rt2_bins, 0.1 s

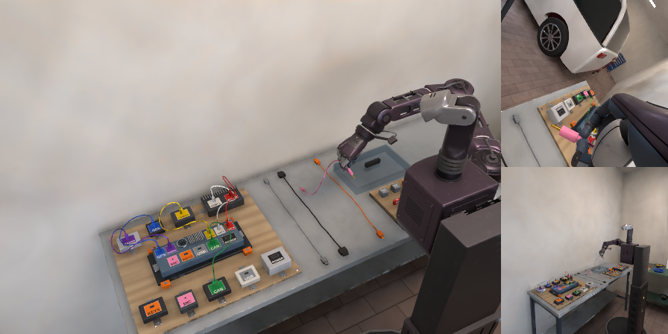R 366 79 314, 15 16 -98, -32 94 10, 0, tips 15 31 90, 16 45 92, 5 38 53, -9 36 47, -18 35 43. Base. Camera -568 753 1311, 71 -26 -65, -39 -92 -6

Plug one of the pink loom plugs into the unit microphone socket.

0 132 128 147 132 116 132 254 128 128 128 128 128 128 128 128 128 128 128 128 128 128 128 128 128 128
